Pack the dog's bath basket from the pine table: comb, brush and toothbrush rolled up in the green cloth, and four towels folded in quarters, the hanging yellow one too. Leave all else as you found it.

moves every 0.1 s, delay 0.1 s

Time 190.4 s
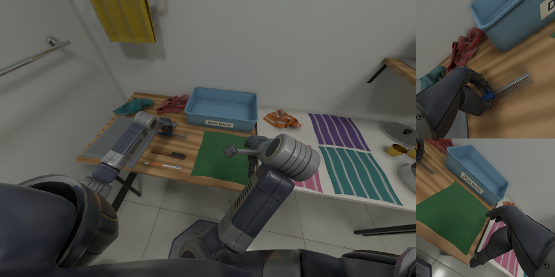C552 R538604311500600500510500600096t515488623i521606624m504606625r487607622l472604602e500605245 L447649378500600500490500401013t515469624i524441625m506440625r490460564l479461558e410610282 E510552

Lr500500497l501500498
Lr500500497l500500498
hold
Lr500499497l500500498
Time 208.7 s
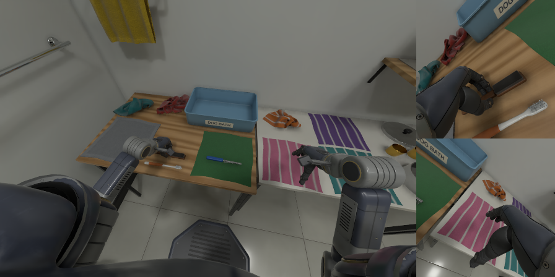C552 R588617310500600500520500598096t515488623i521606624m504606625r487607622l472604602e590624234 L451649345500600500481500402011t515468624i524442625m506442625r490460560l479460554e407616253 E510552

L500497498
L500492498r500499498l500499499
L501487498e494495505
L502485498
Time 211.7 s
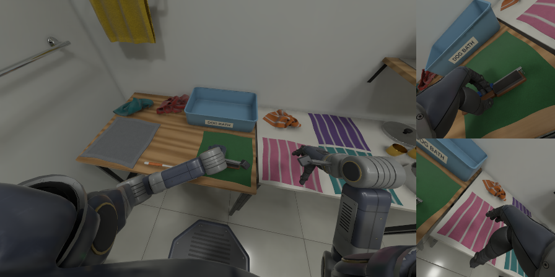C552 R588617310500600500520500598096t515488623i521606624m504606625r487607622l472604602e590624234 L516642328500600499480499402011t515468624i524442625m506442625r490458556l478458551e439621289 E510552

L502508498
L501508499
L501509499
L501509499
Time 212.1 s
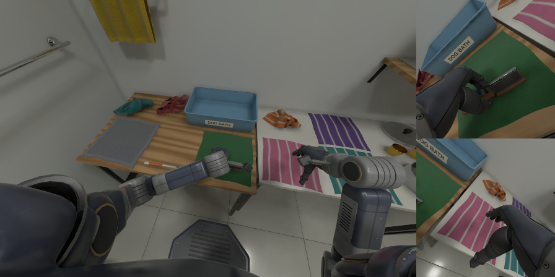C552 R588617310500600500520500598096t515488623i521606624m504606625r487607622l472604602e590624234 L519646327500600500479500402011t515468624i524442625m506442625r490458556l478458551e440622288 E510552

L500506499
hold
hold
hold
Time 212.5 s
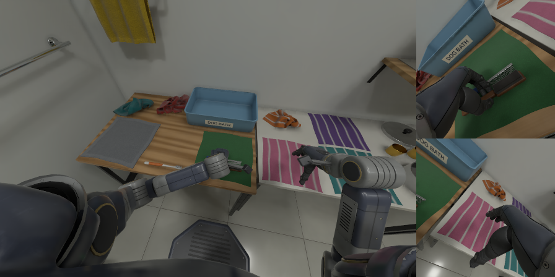C552 R588617310500600500520500598096t515488623i521606624m504606625r487607622l472604602e590624234 L519648327500600500479500402011t516468624i524442625m506442625r490458556l478458551e440622287 E510552

Lt500491498i499504499m500504499
Lt500499500i500500501m500499500
Lt500501500i500499500m500498500
Lt500502500i500497500m500497500
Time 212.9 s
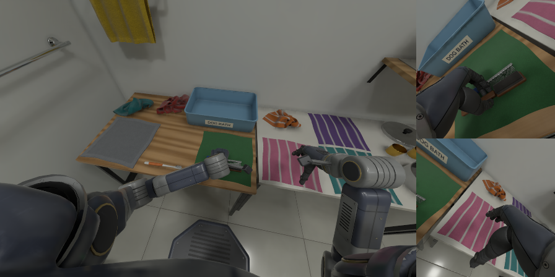C552 R588617310500600500520500598096t515488623i521606624m504606625r487607622l472604602e590624234 L519648327500600500479501402013t515470625i524441626m506442625r490458556l478458551e440622287 E510552

Lt500503499i500496499m500496500
Li500496500
Li500496500m500495501
Lt500499500
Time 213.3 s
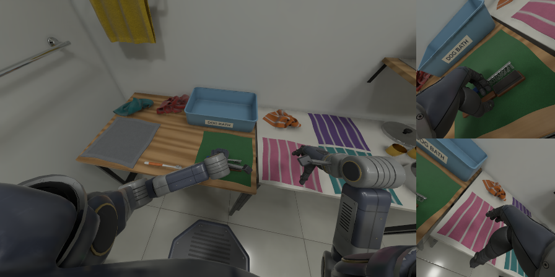C552 R588617310500600500520500598096t515488623i521606624m504606625r487607622l472604602e590624234 L519648327501600500479500402018t515473624i524438625m506440624r490458556l478458551e440622286 E510552

Lm500495501
Lm500496501
hold
Lm500497502
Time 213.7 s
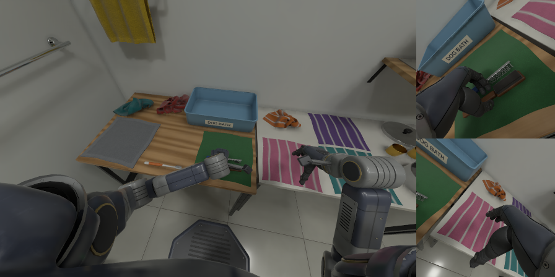C552 R588617310500600500520500598096t515488623i521606624m504606625r487607622l472604602e590624234 L519648327501600500479500402019t515472624i524436625m506438624r490458556l478458551e440622286 E510552

Li500501500
L499497500m500497502
L498489500
L498481500i500499500m500498500r500500501l500500501
L498478499m500500499r500500502l500500503e503492514
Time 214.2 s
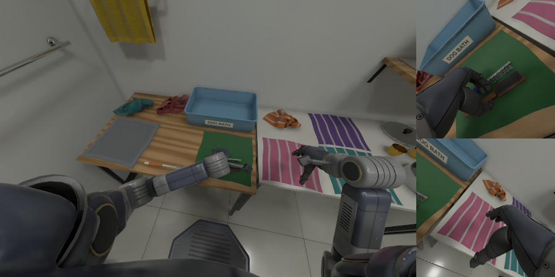C552 R588617310500600500520500598096t515488623i521606624m504606625r487607622l472604602e590624234 L519646327500600500480500402020t515471624i524437625m506435626r490458556l478458551e440622287 E510552

L499483498t500499500r500501506l500501503
L499492499r500501504l501502505
hold
Lr500500502l500500503
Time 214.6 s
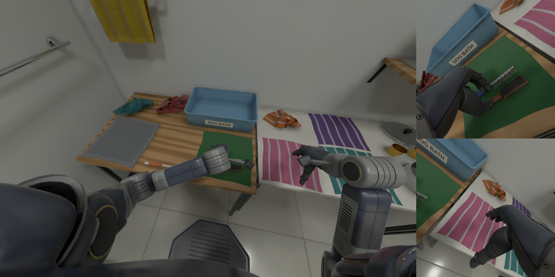C552 R588617310500600500520500598096t515488623i521606624m504606625r487607622l472604602e590624234 L518639327500600500479500402020t516471624i524436625m506435626r490459561l478460555e441620291 E510552

Ll500500502
Lr500500502
Lr500500502
L499500500r500500502l501500501
Lr500500502
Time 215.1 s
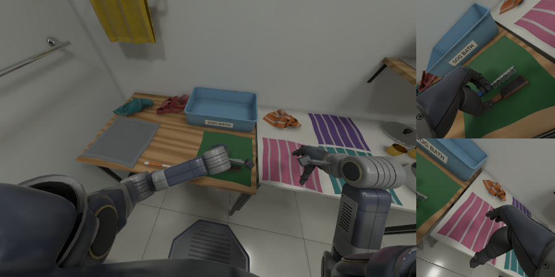C552 R588617310500600500520500598096t515488623i521606624m504606625r487607622l472604602e590624234 L518639327500600500479500402020t516471624i524436625m506435626r490459564l478460558e441620291 E510552

hold
L499499499l500501501
hold
L496499499t499501500i500499500m500499500
L483497500
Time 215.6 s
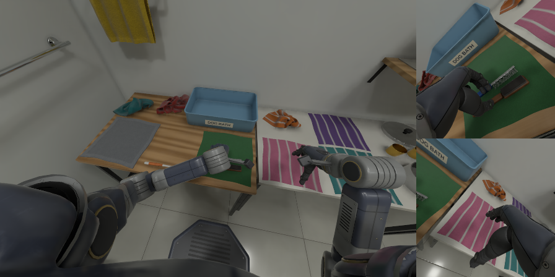C552 R588617310500600500520500598096t515488623i521606624m504606625r487607622l472604602e590624234 L518639327500600499479500402020t516471624i524436625m506435626r490459566l478461560e441620291 E510552

L469495501t500502500i500498500m500499500
L462495501500499500500e475505477
L461495500t500502500i500498500m500498500e475504476
L461496500500499501500e477503474
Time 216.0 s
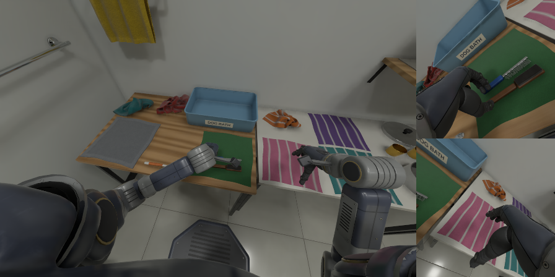C552 R588617310500600500520500598096t515488623i521606624m504606625r487607622l472604602e590624234 L505638328501600500480500402023t515472624i524434625m506434626r490459566l478461560e433622284 E510552

L461497501t500502500i500498500m500498500e477502473
L461498501500499500500e476499474
L461498501t500502500i500498500m500498500e475496475
L461498501500499501500e474493477
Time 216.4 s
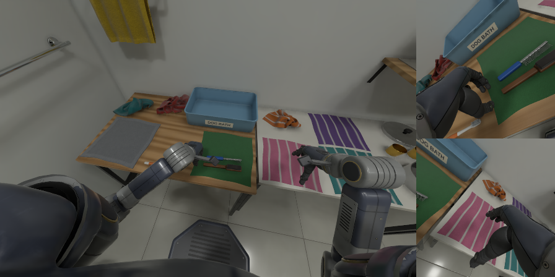C552 R588617310500600500520500598096t515488623i521606624m504606625r487607622l472604602e590624234 L488637328500600500481500402027t515474624i524432625m506432626r490459566l478461560e423623272 E510552

L461499501t500502500e474490477
L461500500500499500500i500499500e473488475
L461501500i500499500m500499500
L461502501500499500500
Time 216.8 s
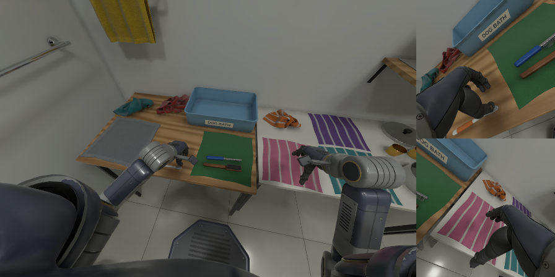C552 R588617310500600500520500598096t515488623i521606624m504606625r487607622l472604602e590624234 L472636329500600500482500402031t515476624i524430625m506430626r490459566l478461560e411618261 E510552

L461502501t500501500i500499500
L461503500500499500500e478480474
L461504500t500501500i500499500m500499500e471470478
L460505500500499500500e468460482
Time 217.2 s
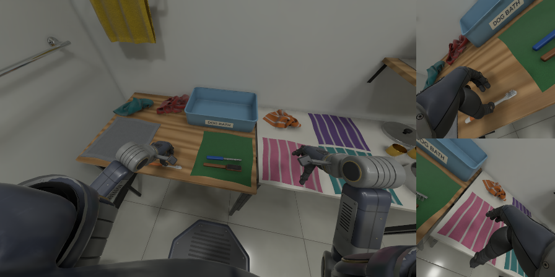C552 R588617310500600500520500598096t515488623i521606624m504606625r487607622l472604602e590624234 L455638330500600500483500401032t515477624i524429625m506430626r490459566l478461560e401611249 E510552

L463505500e472459485
L478503500500499500500e484474492
L493500500
hold
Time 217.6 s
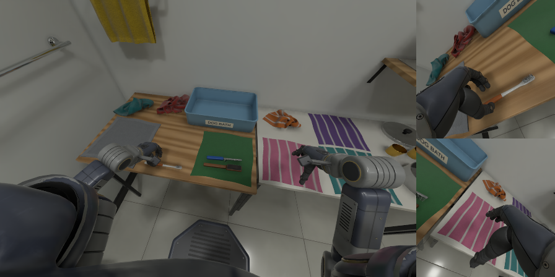C552 R588617310500600500520500598096t515488623i521606624m504606625r487607622l472604602e590624234 L442640330500600500485500401033t515477624i524429625m506429626r490459566l478461560e390596242 E510552

hold
hold
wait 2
L501500499
hold
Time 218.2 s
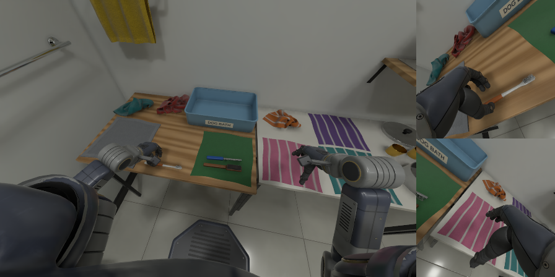C552 R588617310500600500520500598096t515488623i521606624m504606625r487607622l472604602e590624234 L442640330500600500485500401033t515477624i524429625m506429626r490459566l478461560e390596242 E510552

hold
hold
L500511499i500501500m500501500e498497501
L500522499e496494502
L500521499t501495500i500503500m500503499r500500499l501500499e496494502
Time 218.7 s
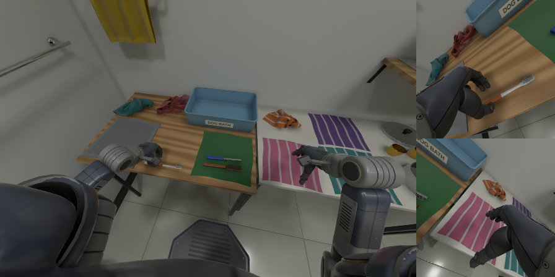C552 R588617310500600500520500598096t515488623i521606624m504606625r487607622l472604602e590624234 L443642330500600500485500401033t515477624i524429625m506429626r490459566l478461560e390595242 E510552

L500513499t500499500i500501500m500501500r500501500l501500500e497495503
L500507499t500497499i500502499m500503499l500500499e497494504
L500504499t500501500i500499500m500499500r500500501l500499500e496494504
L500502499i500499500m500499500
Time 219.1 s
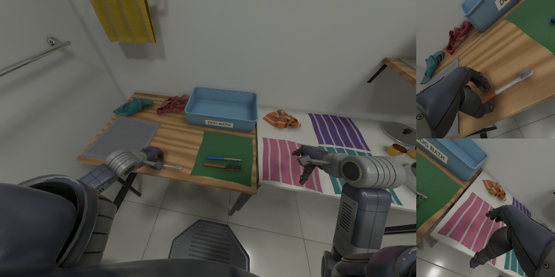C552 R588617310500600500520500598096t515488623i521606624m504606625r487607622l472604602e590624234 L443648330500600500485500401029t515475624i524431625m506431625r490460566l479461560e388593243 E510552

hold
hold
Lt500496500i500504500m500505500
hold
Li500504500m500505500
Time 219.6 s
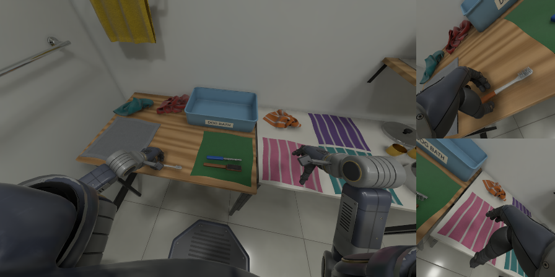C552 R588617310500600500520500598096t515488623i521606624m504606625r487607622l472604602e590623234 L443649330500600500485500401028t515475624i524431625m506431625r490460566l479460560e387592244 E510552

Lt500497500i500504500m500505500l500501500
Lt500497500i500504500m500505500
Lt500497500i500504500m500505500
Lt500497500i500504500m500505500
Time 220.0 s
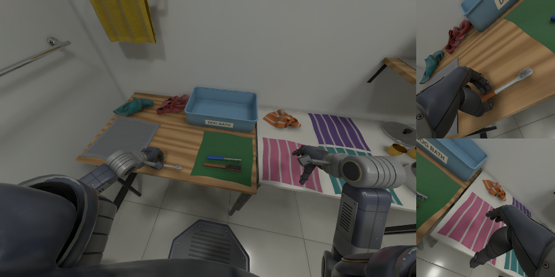C552 R588617310500600500520500598096t515488623i521606624m504606625r487607622l472604602e590623234 L443649330500600500485500401018t515470624i524437625m506438625r490460566l478461560e387592244 E510552

Lt500497500i500504500m500505500
Lt500496500i500505500m500505500
Lt500501500i500505500m500500499
Li500505500m500499499
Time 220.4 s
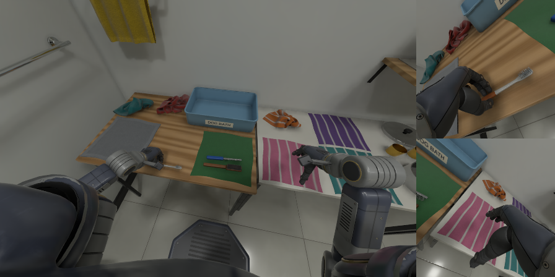C552 R588617310500600500520500598096t515488623i521606624m504606625r487607622l472604602e590623234 L443649330500600500485500401011t515468624i524442625m506443626r490460566l478461560e387592244 E510552

Lt500498500i500502500m500501500
Lt500492498i499501499m500504499r500500499
Lt501486496i499503498m500507498r500500497l501499498
Lt501484495i499506497m499508497
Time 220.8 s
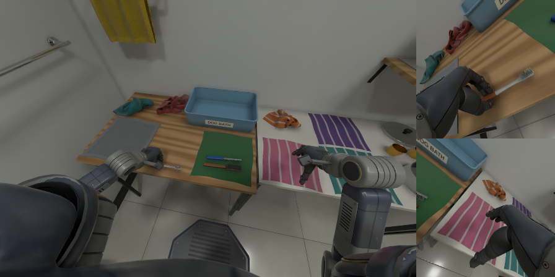C552 R588617310500600500520500598096t515488623i521606624m504606625r487607622l472604602e590624234 L443649330500600500485500401010t515469625i524445626m506443626r490460566l478461560e387592244 E510552

Lr500500497l501499497
Lm499508496r500500497
Ll500500498
Lt502486496r500500497l500500498
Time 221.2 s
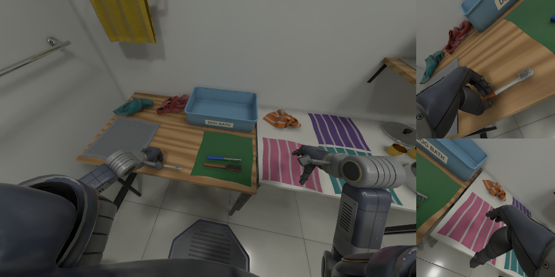C552 R588617310500600500520500598096t515488623i521606624m504606625r487607622l472604602e590623234 L443649330500600500485500401007t515467624i524445625m506444626r490460562l479460556e387592244 E510552

hold
Lr500499497l500499498
L500496500e497494504
L502488500r500499497l500499498e491484510
L504484500t501489497i499504499l500499498e489479515
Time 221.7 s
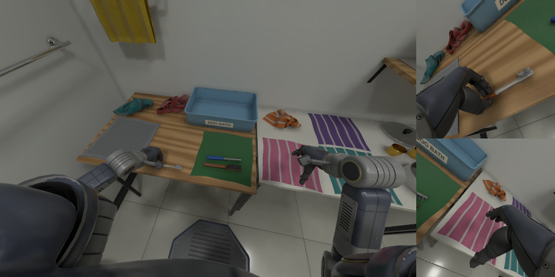C552 R588617310500600500520500598096t515488623i521606624m504606625r487607622l472604602e590624234 L443647330500600500485500401001t516462623i523448624m506445625r490459558l478459553e387591244 E510552

L505485500t500499500i500500501m500501500r500499499e490479517
L510487500t500498500i499501500m500500501e494486518
L518490501t499504502i500500501m501498502r500501509l501503508
L528492502t499501502i500502501m501501502
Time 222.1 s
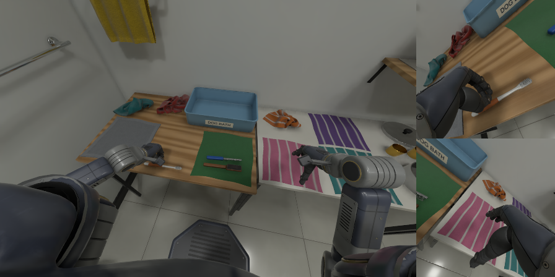C552 R588617310500600500520500598096t515488623i521606624m504606625r487607622l472604602e590624234 L446641330500600500485500401000t516459623i523448624m506449624r490458557l478459552e383583251 E510552

L538494502500499500500t499500502r500501507
L546495502t500497501l500500502e523534541
L534497501t500497499i500502499m499502499e520526530
L514498500t501492497i499504499m499504498r500500499l500499499e509511512
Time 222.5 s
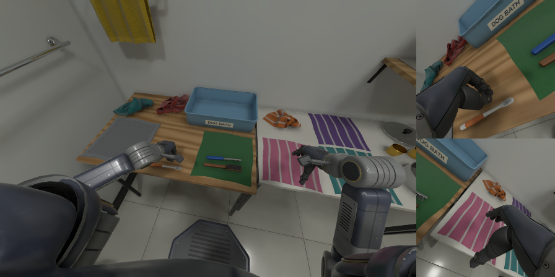C552 R588617310500600500520500598096t515488623i521606624m504606625r487607622l472604602e590623234 L463639331500600500485500401000t515460625i523449626m507449626r490460566l479461560e389593265 E510552

L501499499r500500497l501500497
Lt500496499i500502499m500502499l501500497
Li500502499r500500497l501500497
Lr500499498l500499498
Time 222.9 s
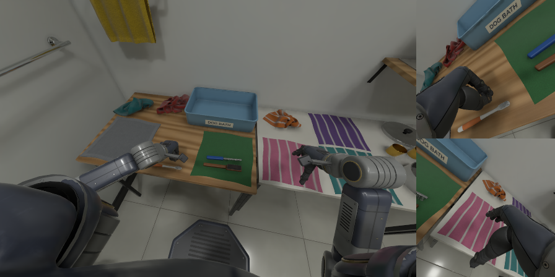C552 R588617310500600500520500598096t515488623i521606624m504606625r487607622l472604602e590624234 L464639332500600500486500401000t515459624i523451625m506450625r490460563l479461557e391596268 E510552

Lt501496499i500499500m500501500
Ll500499500
Lr500500501l500500501
Lm500501499l500500502
Lr500500502
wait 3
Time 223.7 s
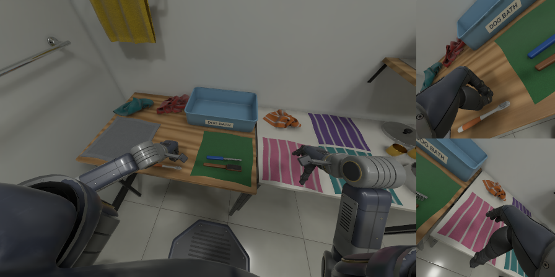C552 R588617310500600500520500598096t515488623i521606624m504606625r487607622l472604602e590623234 L464639332500600500485500401000t514460624i523452625m506450625r490459563l479460557e391596268 E510552

hold
Lr500500499
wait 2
Lt500496498
Li501498500
hold
Lt501495498r500500499l500500499
Lt501495499i501497501m500502499
Lt500505502i502486504m499503497
Lt500522504i501472505m498512479r500500501
Lt497542501i496457502m499511462r500500502l501500501
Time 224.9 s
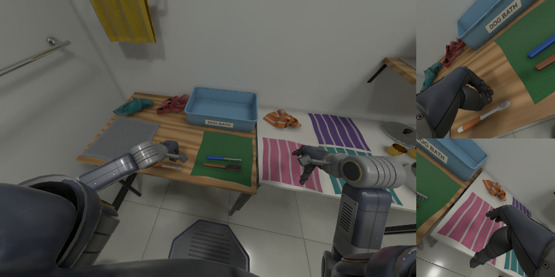C552 R588617310500600500520500598096t515488623i521606624m504606625r487607622l472604602e590623234 L464639332500600500485500401000t515463625i525445627m506452623r490459562l478460556e391596268 E510552

Lt502537499i492456496m500503460r500501503l500500502
Lt502529496i493472495m501494473r500500502
Lt501517496i494486496m501495488r500500502l500500502
Lt500509497i497495498m501497495
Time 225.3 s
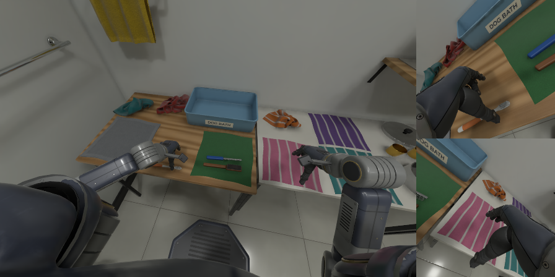C552 R588617310500600500520500598096t515488623i521606624m504606625r487607622l472604602e590623234 L464639332500600500485500401063t516506625i518398625m505458577r490460565l478460558e391596268 E510552

Lt500504499l500501501
L498500499t500495501i499505501
L494501498
L489502497t500492501i500505501
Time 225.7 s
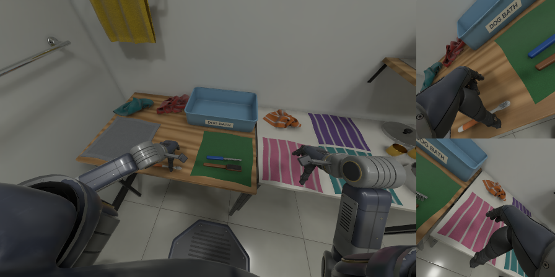C552 R588617310500600500520500598096t515488623i521606624m504606625r487607622l472604602e590623234 L464639331500600500485500401066t515509624i515400625m506456574r490459566l478461560e391596268 E510552

L488502497t500494500
L488502497t500495500i500505499
L488502497t500495500
L488502498t500495500i500504498
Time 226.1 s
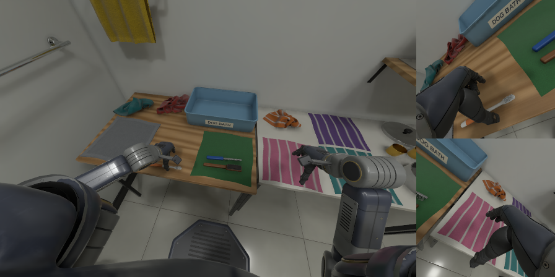C552 R588617310500600500520500598096t515488623i521606624m504606625r487607622l472604602e590624234 L458640331500600500485500401054t515501624i515408627m506456574r490459566l478461560e388593262 E510552

L487503498t500495498i500505491
L487503497t500493494i500506489
L488502497t500495493i500503492
L488502497t500492488i500504492
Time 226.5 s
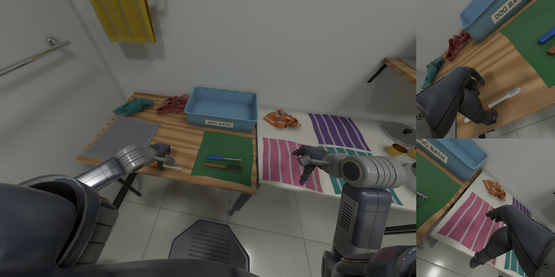C552 R588617310500600500520500598096t515488623i521606624m504606625r487607622l472604602e590624234 L453641330500600500485500401042t515493621i515416617m506456574r490459566l478461560e386590256 E510552

L488502498500499500500t500494490i501505492
L488502498t501491490i502510493
L488502497t500499499i500501500
L488502497t500497500i500502500m500500498r500500499l501500499e495489491
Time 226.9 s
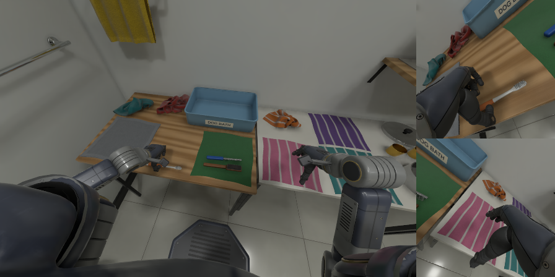C552 R588617310500600500520500598096t515488623i521606624m504606625r487607622l472604602e590624234 L448643329500600500486500401028t516484608i516424608m506456574r490459566l478461560e385588251 E510552

L488502498t500497498i500506499m500501500r499500500l501500500e494485495
L490502498t501491497i501509498m500500501e495487496
L494501498t501492498i501506499r500500501e497492497
Lt501497499i501504500
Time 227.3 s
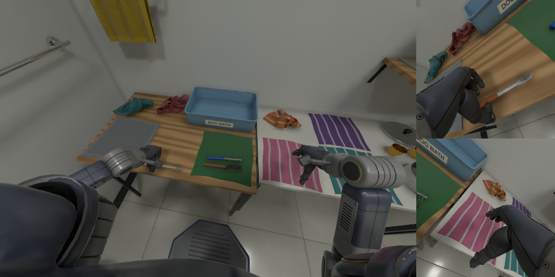C552 R588617310500600500520500598096t515488623i521606624m504606625r487607622l472604602e590623234 L443644328500600500486500401020t516478607i517430608m506456574r490460566l479461559e383582248 E510552

Li500502500
hold
Lt500497500
L501501500t500499500i501502499
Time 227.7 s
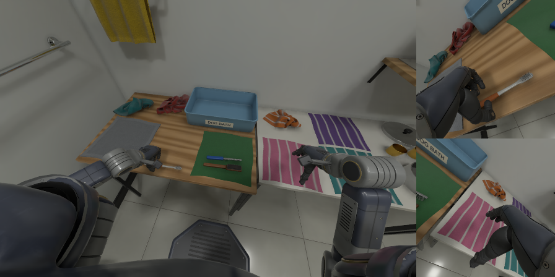C552 R588617310500600500520500598096t515488623i521606624m504606625r487607622l472604602e590623234 L443644328500600500486500401017t517477606i517433608m506456574r490460566l479461560e382581248 E510552

L500506500t500499500i500501500e500500503
L500510500t500499499i500502499e499498505
L500511500t500498500i499499500e498497505
L499510500i500499500e499499504
